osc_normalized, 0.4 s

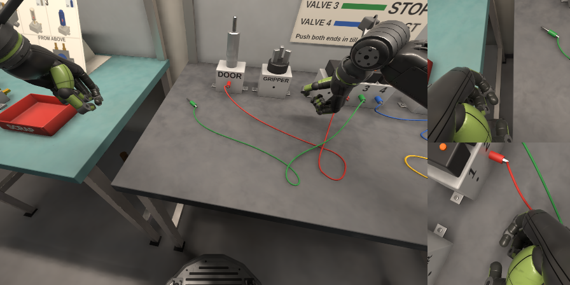R 554 -283 70, 51 54 -67, -2 -77 -63, 13, tips 17 28 106, 17 67 108, 6 43 75, -10 41 66, -21 39 60. L 400 247 152, -24 -42 -88, -91 -22 35, 13, tips 17 -27 106, 17 -66 108, 6 -43 74, -10 -41 66, -22 -39 59. Base. Head 0 49. Camera 99 0 392, 65 0 -76, 0 -100 0

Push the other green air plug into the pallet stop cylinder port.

[0.060, 0.605, -0.003, -0.269, 0.059, 0.265, 0.74, 0.000, 0.000, 0.000, 0.000, 0.000, 0.000, 0.000, 0.000, 0.000, 0.000, 0.000, 0.000, 0.000, 0.000, 0.000, 0.000, 0.002, 0.000, 0.000, 0.000, 0.000, 0.74, 0.000, 0.000, 0.000, 0.000, 0.000, 0.000, 0.000, 0.000, 0.000, 0.000, 0.000, 0.000, 0.000, 0.000, 0.000, 0.000, 0.000, 0.000, 0.000, 0.000]
